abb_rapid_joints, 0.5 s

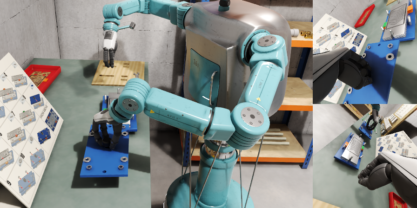R joints 92 84 -80 125 101 -56 -18, 420 -282 132, 0 1 -100, 56 83 0, 0, tips 14 39 123, 22 48 125, 4 50 125. L joints 73 41 -55 88 83 -69 -24, 582 181 87, 1 0 -100, -50 87 0, 16, tips 12 -30 124, 25 -59 125, 5 -63 126. Torso joints 245. Base. Camera 799 900 635, -40 -78 -49, -90 43 5
T_ROB_R: MoveAbsJ [92.0,84.4,-80.4,125.1,101.1,-55.7,-18.1], vmax, fine, tool0;
T_ROB_R: g_MoveTo 0.0;
T_ROB_R: Set_thumb [13.8,39.2,123.3];
T_ROB_R: Set_index [21.5,48.3,124.9];
T_ROB_R: Set_middle [4.4,50.1,125.2];
T_ROB_L: MoveAbsJ [72.8,41.4,-55.2,87.5,82.6,-69.3,-24.0], vmax, fine, tool0;
T_ROB_L: g_MoveTo 15.9;
T_ROB_L: Set_thumb [12.0,-29.9,123.9];
T_ROB_L: Set_index [25.2,-58.7,125.5];
T_ROB_L: Set_middle [5.4,-62.8,126.0];
Set_torso [245.4];
Set_base [0.0,0.0,0.0];

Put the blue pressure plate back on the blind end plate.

T_ROB_R: MoveAbsJ [91.8,84.5,-80.5,125.2,101.1,-55.5,-18.3], vmax, fine, tool0;
T_ROB_R: Set_thumb [14.0,42.2,122.2];
T_ROB_R: Set_index [21.9,49.5,124.9];
T_ROB_R: Set_middle [4.5,49.7,124.8];
T_ROB_L: MoveAbsJ [77.0,37.7,-57.2,97.6,78.2,-72.4,-8.6], vmax, fine, tool0;
T_ROB_L: g_MoveTo 0.9;
T_ROB_L: Set_thumb [19.6,-68.6,105.3];
T_ROB_L: Set_index [20.0,-39.9,117.2];
T_ROB_L: Set_middle [5.1,-42.7,115.6];
Set_base [0.0,0.1,0.0];
